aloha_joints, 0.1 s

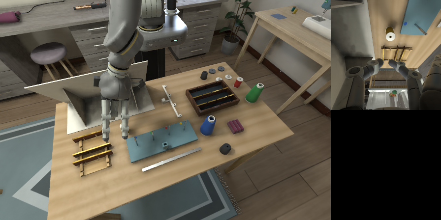R joints 6 21 -19 123 -39 32 -6, 478 -282 954, 6 -41 -91, 100 4 5, 13, tips 0 -19 176, 30 125 157, 0 17 178, -30 124 157. Torso joints 755. Camera 855 -185 1418, -55 18 -81, 32 95 0
[0.100, 0.366, -0.338, 2.151, -0.682, 0.554, -0.112, 0.09, 0.000, -0.019, 0.176, 0.030, 0.125, 0.157, 0.000, 0.017, 0.178, -0.030, 0.124, 0.157, 0.755]

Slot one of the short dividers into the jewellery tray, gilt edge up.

[0.171, 0.451, -0.371, 2.092, -0.694, 0.475, -0.133, 0.09, 0.000, -0.019, 0.175, 0.030, 0.124, 0.157, 0.000, 0.017, 0.178, -0.030, 0.124, 0.158, 0.755]
